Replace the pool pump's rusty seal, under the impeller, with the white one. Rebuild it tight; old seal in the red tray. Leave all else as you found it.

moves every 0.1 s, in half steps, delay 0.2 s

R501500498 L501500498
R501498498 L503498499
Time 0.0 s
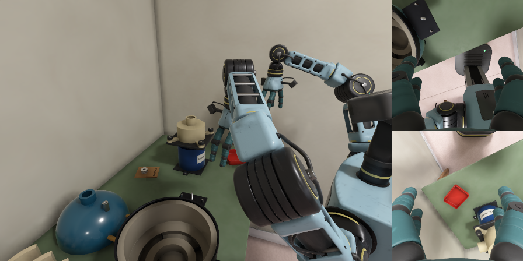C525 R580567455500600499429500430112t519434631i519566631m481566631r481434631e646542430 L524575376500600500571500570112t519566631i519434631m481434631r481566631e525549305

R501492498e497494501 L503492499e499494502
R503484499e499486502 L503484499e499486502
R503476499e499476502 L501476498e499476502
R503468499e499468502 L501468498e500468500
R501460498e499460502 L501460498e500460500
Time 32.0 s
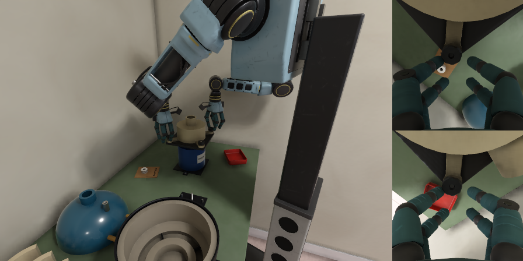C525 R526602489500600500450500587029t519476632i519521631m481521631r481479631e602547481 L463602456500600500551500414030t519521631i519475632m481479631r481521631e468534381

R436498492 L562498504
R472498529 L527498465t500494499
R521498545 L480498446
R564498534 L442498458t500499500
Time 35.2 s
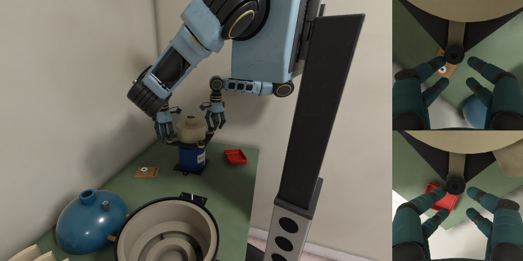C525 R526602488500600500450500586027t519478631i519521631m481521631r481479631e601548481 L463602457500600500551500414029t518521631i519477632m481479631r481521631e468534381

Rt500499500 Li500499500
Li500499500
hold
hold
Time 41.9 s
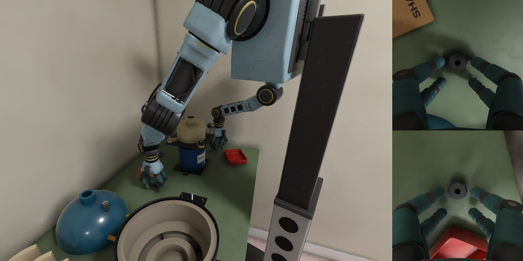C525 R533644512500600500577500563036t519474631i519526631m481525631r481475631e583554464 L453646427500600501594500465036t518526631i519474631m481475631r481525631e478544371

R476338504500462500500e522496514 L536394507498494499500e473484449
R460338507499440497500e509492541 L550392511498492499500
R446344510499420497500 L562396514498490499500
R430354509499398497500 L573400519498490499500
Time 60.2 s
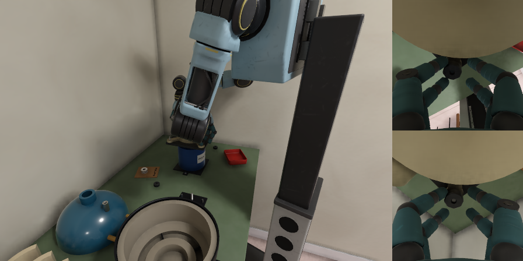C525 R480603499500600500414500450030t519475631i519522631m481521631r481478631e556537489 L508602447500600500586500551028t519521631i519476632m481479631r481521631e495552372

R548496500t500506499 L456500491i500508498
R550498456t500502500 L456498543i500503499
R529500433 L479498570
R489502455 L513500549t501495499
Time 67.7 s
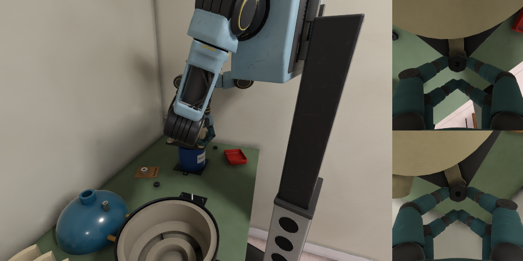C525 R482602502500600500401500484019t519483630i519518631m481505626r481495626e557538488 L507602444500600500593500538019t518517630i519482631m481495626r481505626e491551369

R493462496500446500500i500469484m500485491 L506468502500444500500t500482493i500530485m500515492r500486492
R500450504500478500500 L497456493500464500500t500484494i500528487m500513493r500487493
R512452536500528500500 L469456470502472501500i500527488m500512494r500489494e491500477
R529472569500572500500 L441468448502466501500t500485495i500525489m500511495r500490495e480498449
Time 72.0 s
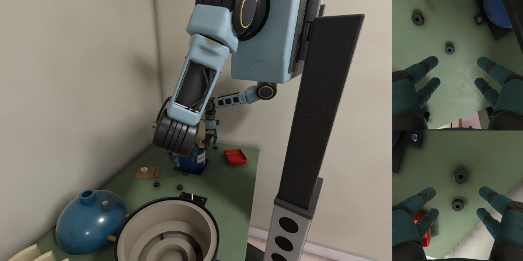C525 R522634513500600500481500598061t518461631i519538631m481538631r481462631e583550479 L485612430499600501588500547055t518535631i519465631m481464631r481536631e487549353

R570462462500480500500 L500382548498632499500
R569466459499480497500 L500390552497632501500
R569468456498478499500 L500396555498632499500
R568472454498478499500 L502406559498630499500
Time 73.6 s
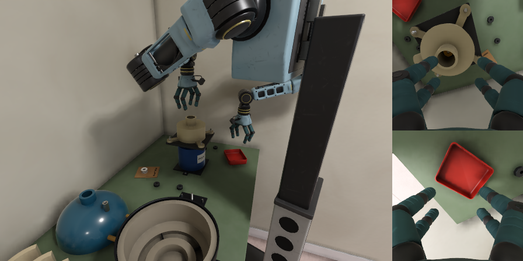C525 R561617483500600501439499579061t518461631i519538631m481538631r481462631e631535472 L492567468500600499428499431055t518535631i519465631m481464631r481536631e465520396

R511498476500494500500 L508548510502532501500
hold
R502498494500498500500
hold
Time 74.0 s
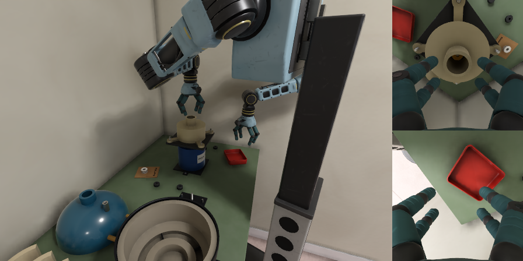C525 R564617478500600500435500576061t518461631i519538631m481538631r481462631e634533471 L494576473500600499409499458055t518535631i519465631m481464631r481536631e469520401

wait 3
L500498496
hold
hold
L500510496
L502524494e500504496
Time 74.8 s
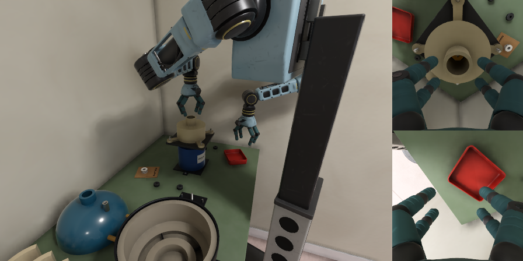C525 R564617478500600500434500575061t518461631i519538631m481538631r481462631e634533471 L494577473500600500409500459055t518535631i519465631m481464631r481536631e469521401

L502540494e504508498
L500550496
L499546497
L499538497t500494500i500506500m500506500r500494500
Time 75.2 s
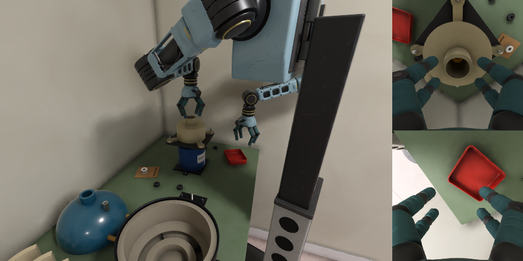C525 R564617478500600500434500575061t518461631i519538631m481538631r481462631e634533471 L494580473500600500409500459055t518535631i519465631m481464631r481536631e469521400

L500524496t500488500i500512500m500512500r500488500
L499514497t500488500i500512500m500512500r500488500
Lt500497500i500506499m500506499r500494499
Lt500486495i500523492m500523492r500477492
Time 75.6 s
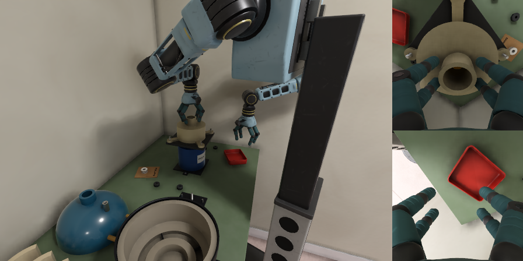C525 R564617478500600500434500575061t518461631i519538631m481538631r481462631e634533471 L494586472500600500409500459046t518531631i519469631m481468631r481532631e471523400

Lt500474489i500539480m500541480r500460480
Lt500467483i500547469m500549469r500452469
Lt500469485i500546471m500547470r500454471
Lt500470486i500544472m500546471r500455472
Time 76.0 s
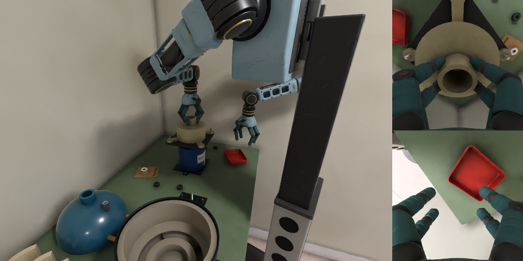C525 R564617478500600500434500575061t518461631i519538631m481538631r481462631e634533471 L494587472500600500409500459030t519523629i519477630m481476630r481524630e471524400

L500486496t500472487i500543474m500544473r500456474
L500464496500498500500r500457474
L502432497i500542475m500543474r500457475
L499402497
R487486487500486500500t500503500i500496500m500496500r500504500 L500380496t499473488m500543475r500458475
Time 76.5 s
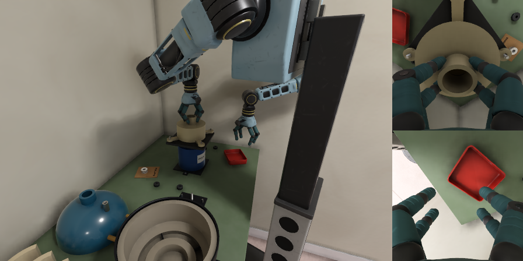C525 R564617478500600500434500575061t518461631i519538631m481538631r481462631e634533471 L494585472500600500409500459030t519523629i519477630m481476630r481524630e470523400

R462462473500462500500t500507499i500489499m500489499r500511499 L499372494
R431434460500430500500t500503500i500495500m500495500r500505500 L483380482500496500500
R404412452500402500500t500499500i500501500m500501500r500499500 L456398462500486500500i500541476r500458476
R387404451500384500500r500495501 L429420440500478500500
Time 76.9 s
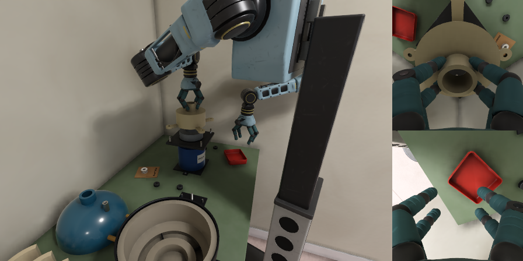C525 R561614475500600500426500568052t518465631i519533631m481533631r481467630e634533472 L494567472500600500409500458030t519523629i519477630m481476630r481524630e467518401

R376402456501374498500 L411440424500474500500e435470427
R372408462501370498500 L402454415500472500500t500474488e434464414
R373414472501368498500 L401464414498470499500e438464408
R373422482500368500500i500501500m500501500 L399470413498468499500
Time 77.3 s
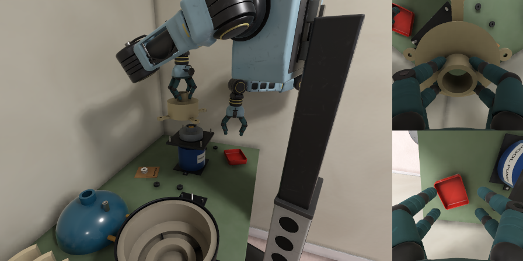C525 R543599468500600500401500512057t518463631i519536631m481536631r481464631e621540480 L484555464500600501414500449030t519523629i519477630m481476630r481524630e460514394

R375430491500368500500 L399474413498468499500
R377440499498368499500 L400476412498468499500
R379448507500368500500 L400478412500468500500
R382460517500370500500 L398482410500468500500
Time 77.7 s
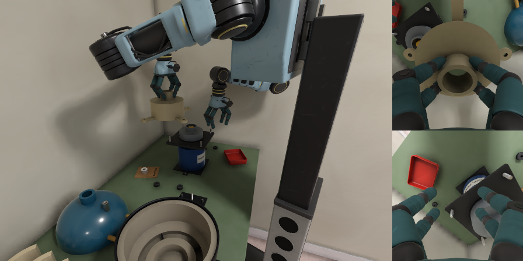C525 R523587465500600501418501443057t518463631i519536631m481536631r481463631e597545488 L468550450500600501424500435030t519522629i519477630m481476630r481524630e451509378

R384472528500370500500 L398484410499468502500
R399490535500380500500 L400490412499468502500
R417512539499400502500 L402494413497468501500
R442522534499428502500 L408506417499470502500
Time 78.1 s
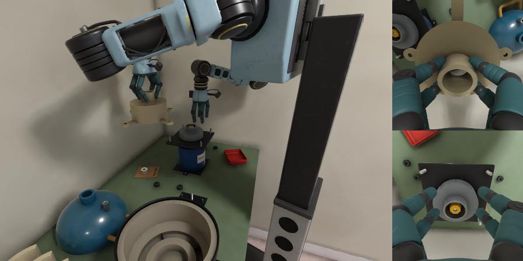C525 R504582467501600501476501403058t518463631i519537631m481537631r481463631e576541494 L451548436500600501436501423030t519522629i519477630m481476630r481524630e448507362

L422518428499474502500
R490510512501482503500 L444524447499482502500
R501504503 L468516468
hold
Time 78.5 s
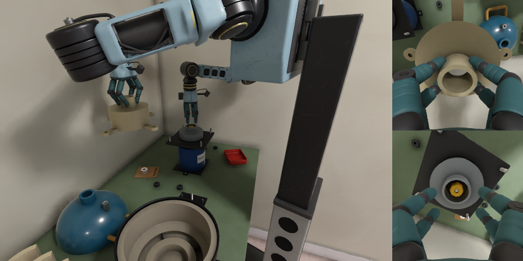C525 R494584472501600500514500401058t518463631i519537631m481537631r481463631e566535497 L437550423500600500450500414030t519522629i519477630m481476630r481524630e448505349

L499500497
hold
R504500500500500500500
Lt499474489i501541476m501542475r501458476
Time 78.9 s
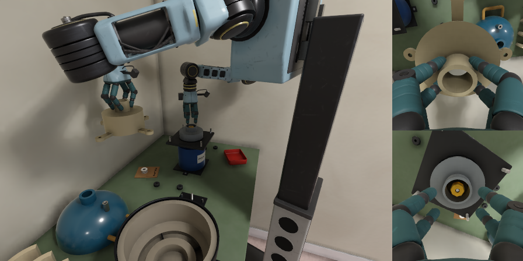C525 R494585472500600500516500401058t518463631i519537631m481537631r481463631e566535497 L434552420500600500452500412030t519522629i519477630m481476630r481524630e449505345

Li501541476m501542475r501458475
L506494502i501541476m501542475r501458475
R506498502 L508494503i501541476m501542475r501458476
Li501541476m501542475r501458476
Li501541476m501542475r501458476
Li501541476m501542475r501458476
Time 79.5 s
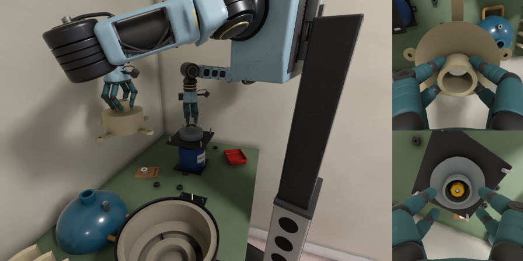C525 R494585472500600500516500401058t518463631i519537631m481537631r481463631e566535497 L434552420500600500452500412030t519523629i519477630m481476630r481524630e449505346

R503500499 Lt499474489i502541476m502542475r502458476
Li502541476m502542475r502458475
R503502499 Li502541476m502542475r502458475
R506512499 Li502541476m502543475r502458475
R507524500 Li502541476m502543475r502458475
R507540500 Li502541476m502543475r502458475
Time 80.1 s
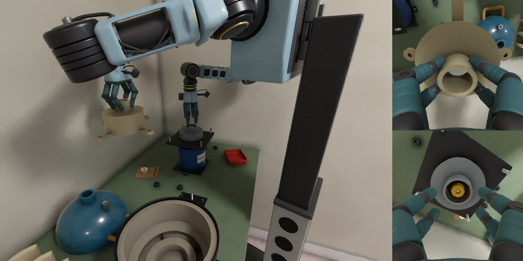C525 R494585473500600500516500401058t518463631i519537631m481537631r481463631e566535497 L434552420500600500452500412030t519523629i519477630m481476630r481524630e449505346

R506548499 Li502541476m502543475r502458475
R506546499 Li502541476m502543475r502458475
R503538499t500505500i500495500m500495500r500505500 Li502541476m502543474r502458475
R503526499t500512500i500488500m500488500r500512500 Li502541476m502543474r502458475
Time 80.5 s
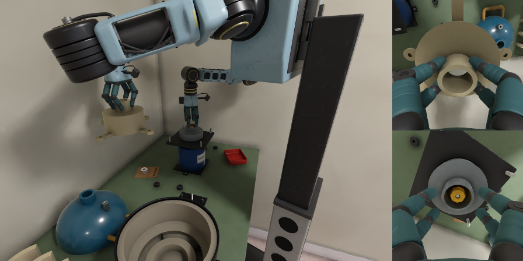C525 R495590473500600500516500401058t518463631i519537631m481537631r481463631e567536496 L434552421500600500452500412030t519523629i519477630m481476630r481524630e449505346

R503516499t500506500i500495500m500495500r500505500 Li502541476m502543475r502458475
Rt500509498i500485497m500485497r500515497 Li502541476m502543475r502458475
Rt500521493i500467488m500467488r500533487 Li502541476m502543474r502458475
Rt500534485i500451472m500451472r500549472 Li502541476m502543474r502458475
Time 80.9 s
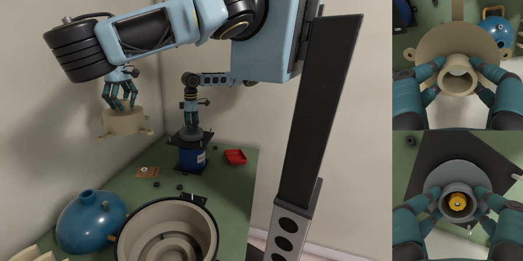C525 R495595473500600500516500401043t518471631i519530631m481530631r481470631e568537495 L434552420500600500452500412030t519523629i519477630m481476630r481524630e449505346

Rt500535483i500450468m500450468r500551467 Li502541476m502543474r502458475
Rt500533485i500453471m500452471r500549470 Li502541476m502543474r502458475
Rt499530487i500456474m500455474r500546473 Li502541476m502543474r502458475
R503488499t499527489i500458477m500458477r500543477 Li502541476m502543474r502458475
R503466499t499526490i500459478m500459478r500542478 Li502541476m502543474r502458475
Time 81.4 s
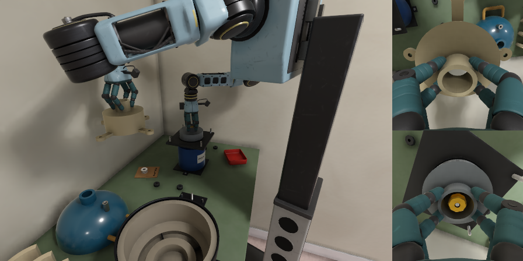C525 R495596473500600500516500401035t520475629i519525630m481526630r481474630e568537495 L434552421500600500452500412030t519523629i519477630m481476630r481524630e449505346

R503432499t499525490i500460479m500460479r500541479 Li502541476m502543474r502458475
R503394499 Li502541476m502543474r502458475
R507374493500504500500t499525491i500461480m500461480r500540480 Li502541476m502543474r502458475
R512374477500512500500 Li502541476m502543474r502458475
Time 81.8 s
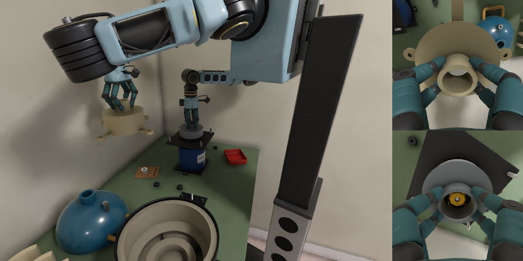C525 R494590472500600500516500401035t519474629i519526630m481526630r481473630e568537496 L434552421500600500452500412030t519523629i519477630m481476630r481524630e449505346

R529408455500530500500e486478517 Li502541476m502543474r502458475
R558462433500554500500e507484519 Li502541476m502543474r502458475
R588512416500574500500e532498513 Li502541476m502543474r502458475
R608546410498584499500e555524495 Li502541476m502543474r502458475
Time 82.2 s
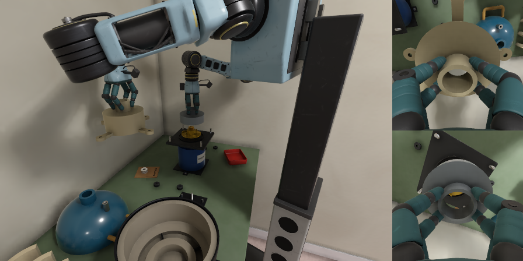C525 R497572468499600500507500400035t519474629i519526630m481526630r481473630e565533499 L434552421500600500452500412030t519523629i519477630m481476630r481524630e449505346

R617568411498586499500 Li502541476m502543474r502458475
R616584416497584501500 Li502541476m502543474r502458475
R608598425497578501500 Li502541476m502543474r502458475
R598614437498568499500 Li502541476m502543474r502458475
